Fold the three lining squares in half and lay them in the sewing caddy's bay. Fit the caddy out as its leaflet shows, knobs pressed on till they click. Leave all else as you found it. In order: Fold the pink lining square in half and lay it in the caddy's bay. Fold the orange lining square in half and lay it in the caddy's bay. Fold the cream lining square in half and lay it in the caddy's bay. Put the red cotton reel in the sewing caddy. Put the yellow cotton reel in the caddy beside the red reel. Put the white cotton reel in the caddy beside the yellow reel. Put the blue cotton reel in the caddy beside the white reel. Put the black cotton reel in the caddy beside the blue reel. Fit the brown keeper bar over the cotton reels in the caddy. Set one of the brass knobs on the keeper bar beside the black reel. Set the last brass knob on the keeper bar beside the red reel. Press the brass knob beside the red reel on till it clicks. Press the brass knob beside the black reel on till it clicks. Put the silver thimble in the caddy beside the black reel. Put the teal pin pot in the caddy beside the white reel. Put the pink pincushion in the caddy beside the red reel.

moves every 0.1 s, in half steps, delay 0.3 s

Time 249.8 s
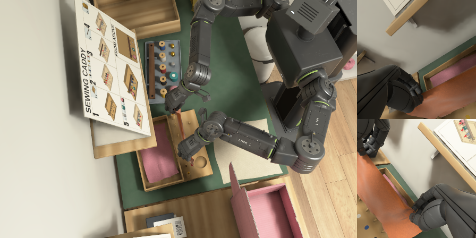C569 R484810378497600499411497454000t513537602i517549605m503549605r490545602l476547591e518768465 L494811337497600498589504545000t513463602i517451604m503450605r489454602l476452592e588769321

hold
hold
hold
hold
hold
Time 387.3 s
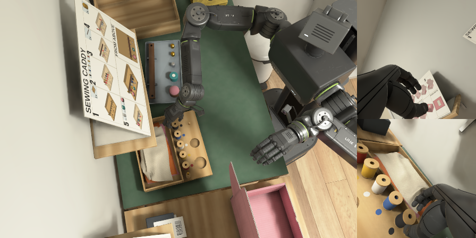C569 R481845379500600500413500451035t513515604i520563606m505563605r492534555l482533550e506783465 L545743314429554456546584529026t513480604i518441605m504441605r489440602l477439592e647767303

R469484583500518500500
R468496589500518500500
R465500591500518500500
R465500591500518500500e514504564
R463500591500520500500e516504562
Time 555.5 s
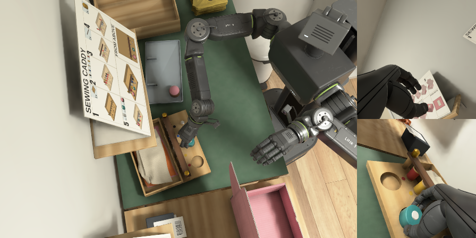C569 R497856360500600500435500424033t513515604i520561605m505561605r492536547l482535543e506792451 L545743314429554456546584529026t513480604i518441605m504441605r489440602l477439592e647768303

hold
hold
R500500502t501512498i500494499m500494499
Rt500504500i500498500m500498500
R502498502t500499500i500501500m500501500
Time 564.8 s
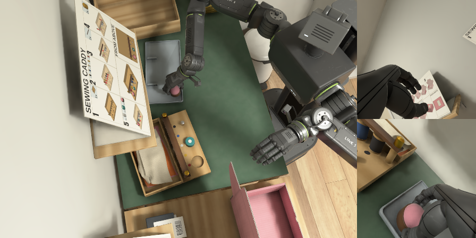C569 R480857421500600500404500471043t513509604i520565606m505565605r492534548l482534543e514792501 L545743314429554456546584529026t513480604i518441605m504441605r489440602l477439592e647768303

R537458418500482500500e476470438
R539472406500480500500e473472423
R538486402500478500500r499501499e474478417
R536492401498478500500
R534496403498478500500
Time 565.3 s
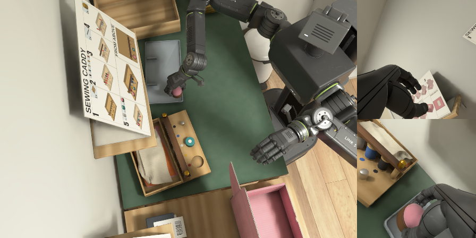C569 R484846411500600500407500463043t513509604i520565606m505565605r492535547l482535542e511786492 L545743314429554456546584529026t513480604i518441605m504441605r489440602l477439592e647768303

R536498403498478500500
R534500401500478500500
R534498401500476500500
R532498400498476500500
R534498401498476500500
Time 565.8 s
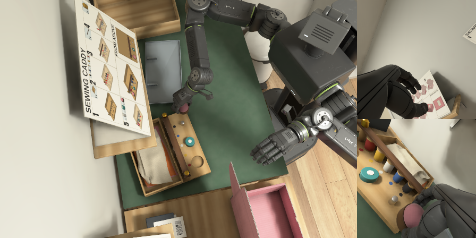C569 R491845390500600500414500449043t513509604i520565606m505565605r491536547l482535542e507784474 L545743314429554456546584529026t513480604i518441605m504441605r489440602l477439592e647768303

R532498400498478500500e504500411
R530498400498478500500e508500410
R528500400498478502500
R528504400498476502500
R526510401498476502500
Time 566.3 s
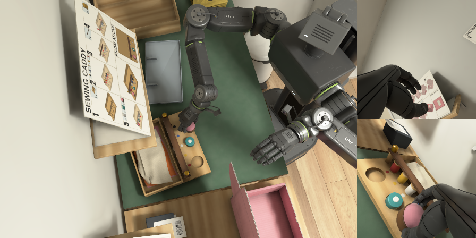C569 R498845369501600501424501435043t513509604i520565606m505565605r491536547l482535542e506784456 L545743314429554456546584529026t513480604i518441605m504441605r489440602l477439592e647768303

R522516402498478500500
R517524416498482500500
R514530431500486502500
R510532453
R506528469498494502500
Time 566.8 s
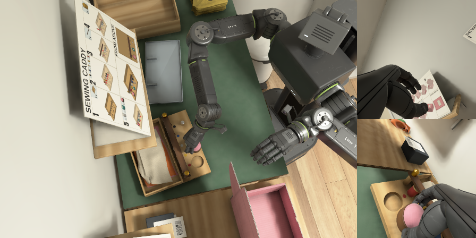C569 R503847347501600501435501424043t513509604i520565606m505565605r491536547l482535542e510788438 L545743314429554456546584529026t513480604i518441605m504441605r489440602l477439592e647768303

R503518484
hold
R500502500500500500500
hold
hold
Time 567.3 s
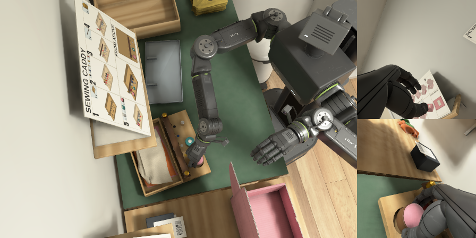C569 R504853338500600500440500420043t513509604i520565606m505565605r491536547l482535542e512792431 L545743314429554456546584529026t513480604i518441605m504441605r489440602l477439592e647768303

hold
R501500504
R501502504
R501506504
R500506502
R500508502
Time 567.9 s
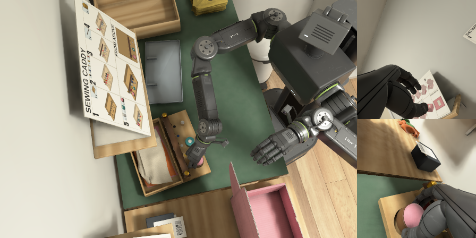C569 R504853338500600501440500420043t513509604i520565606m505565605r491536547l482535542e512792431 L545743314429554456546584529026t513480604i518441605m504441605r489440602l477439592e647768303

R502506502
R502508502
R502506502
R502508502
R502506502
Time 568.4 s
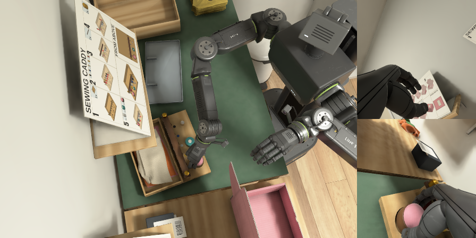C569 R504855338500600501440500420043t513509604i520565606m505565605r491536547l482535542e512793431 L545743314429554456546584529026t513480604i518441605m504441605r489440602l477439592e647768303

R502506502
R499506504
R499506504
R499506504
R502506502
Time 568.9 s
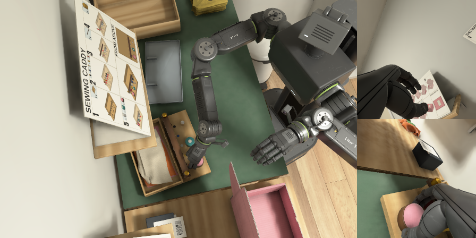C569 R504857338500600501440500420043t513509604i520565606m505565605r491536547l482535542e513794430 L545743314429554456546584529026t513480604i518441605m504441605r489440602l477439592e647768303

hold
R502502502
R500498502
hold
hold
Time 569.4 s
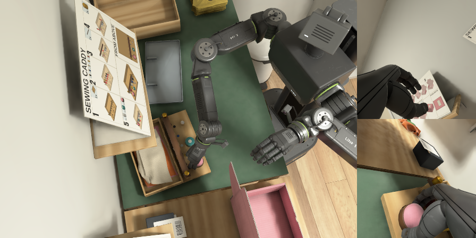C569 R504858338500600500440500420043t513509604i520564606m505565605r491536547l482535542e513795430 L545743314429554456546584529026t513480604i518441605m504441605r489440602l477439592e647768303

R502498502
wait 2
Rt500515499i499493499m500493499
Rt500506500i500497500m500497500
Rt500499500i500501500m500501500
R502498502t500499500
Rt500499500i500502500m500502500
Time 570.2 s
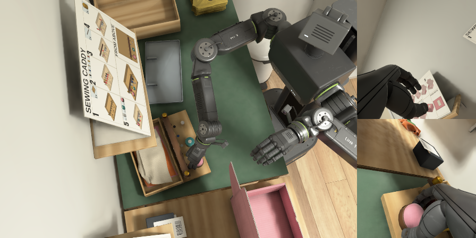C569 R504858338500600500440500420043t513509605i520564606m505565605r491536547l482535542e513795430 L545743314429554456546584529026t513480604i518441605m504441605r489440602l477439592e647768303

Rt500498500i500503500m500503500
Rt500496500i500506500m500507500r500500501l500500501
Rt500497500i500508500r500499503l501498502
Rt500499500i500505500r501497504l500499503
Rt500501500r500499505l500499505
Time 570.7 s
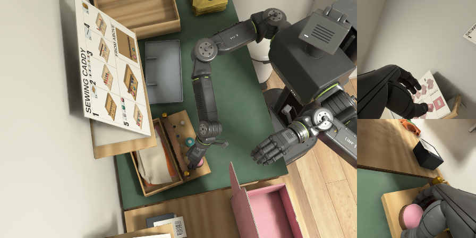C569 R504858338500600501440500420049t513506605i520567606m505568605r491536547l482535542e513794430 L545743314429554456546584529026t513480604i518441605m504441605r489440602l477439592e647768303

Rl500499504
Rr500500502
R499498504t500501500r500500502l501499502
hold
Rr500500502
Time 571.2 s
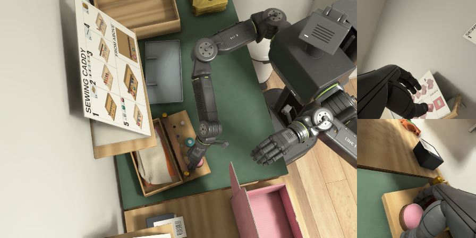C569 R504858338500600501440500420056t513505605i520573606m505573605r492534553l482533548e513794430 L545743314429554456546584529026t513480604i518441605m504441605r489440602l477439592e647768303

Rl500500501
hold
Rr500500501
hold
R501492504
R501480504
R501464506
R504446509
R508434522498502500500t500494500i500506500m499508500
R510424541t500488500i500512500m500513500
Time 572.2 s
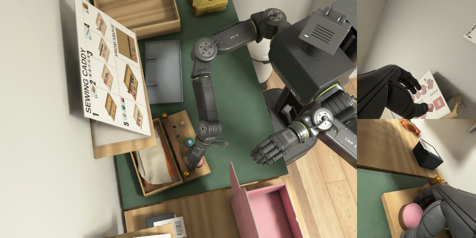C569 R504856339500600501440500420055t513505605i520573606m505573605r492534555l482532550e512793431 L545743314429554456546584529026t513480604i518441605m504441605r489440602l477439592e647768303

R510420559498502502500t500485499i500514499m500515500
R506424571498502502500i500510498
R500432580498502502500
R494438589497502504500
R491444594495502503500
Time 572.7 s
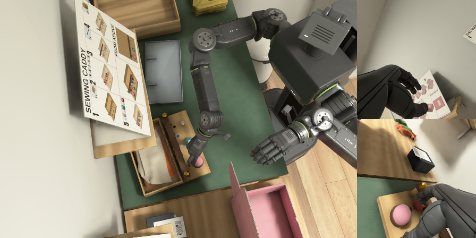C569 R506842345499600499439499421081t513493604i520587605m505587606r492534556l482532550e510784440 L545743314429554456546584529026t513480604i518441605m504441605r489440602l477439592e647768303

R488448600495502503500
R484450601495502503500
R481454602
R479456602497502504500
R479458602495502503500
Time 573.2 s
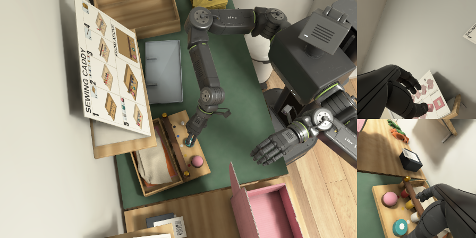C569 R504830363497600496438495422081t513490603i520588605m505589605r492534556l482532550e507778461 L545743314429554456546584529026t513480604i518441605m504441605r489440602l477439592e647768303

R480460600495502503500e519494610
R478462600495502505500
R479466596495502505500
R480470588
R483476574497502504500
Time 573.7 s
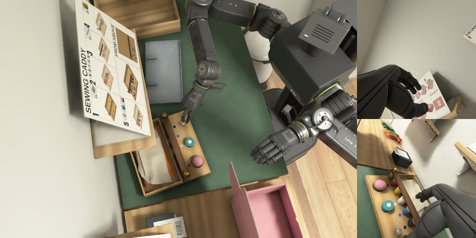C569 R500821384494599492437490423081t513490603i520587605m505589605r492534556l482532550e510777483 L545743314429554456546584529026t513480604i518441605m504441605r489440602l477439592e647768303

R487482556498500502500
R492488537498500502500
hold
R500496508
hold
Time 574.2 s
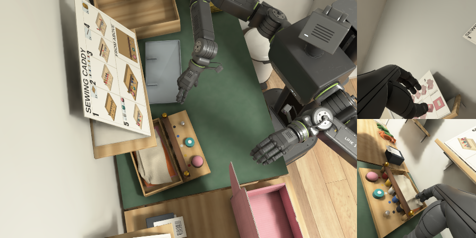C569 R496816399491599489437486424081t513490603i520587605m505589605r492534556l482532550e515780498 L545743314429554456546584529026t513480604i518441605m504441605r489440602l477439592e647768303

hold
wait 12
Lt500506500i500494500m500495500r500495500l500494500
Lt500512500i500489500m500489500r500489500l500488500
Lt500517500i500484500m500484500r500485500l500485499
Lt500518500i500482500m500482500r500482500l500485497
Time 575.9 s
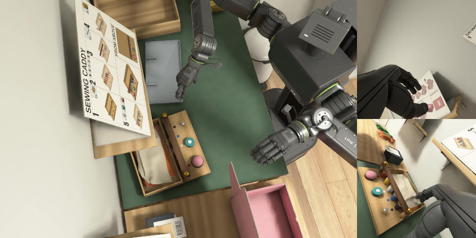C569 R495815401491599489437486424081t513490603i520587605m505589605r492534556l482532550e516780499 L545743314429554456546584529028t513481604i518440605m504440605r489440602l477438592e647768303

Lt500518499i500484500m500482500r500484499l500487495
Lt500515499i500486499m500485500r500487499l500489495
Lr500491500
Lr500494500
Ll500498499
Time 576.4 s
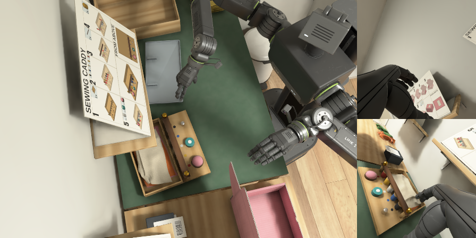C569 R495815401491599489437486424081t513490603i520587605m505589605r492534556l482532550e516780499 L545743314429554456546584529079t513506604i518415605m503414606r489416602l477416588e647768303

hold
hold
hold
hold
hold
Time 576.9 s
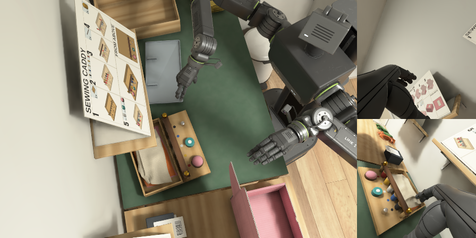C569 R495815401491599489437486424081t513490603i520587605m505589605r492534556l482532550e516780499 L545743314429554456546584529081t513510603i518411604m503410606r489410602l477412586e647768303

hold
hold
hold
hold
hold
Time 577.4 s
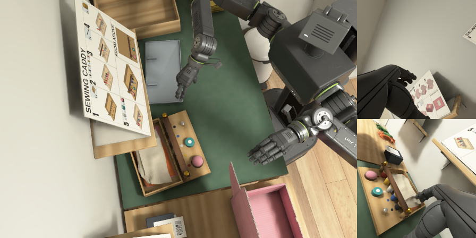C569 R495815401491599489437486424081t513490603i520587605m505589605r492534556l482532550e516780499 L545743314429554456546584529081t513510603i518411604m503410606r489410602l477412586e647768303

done
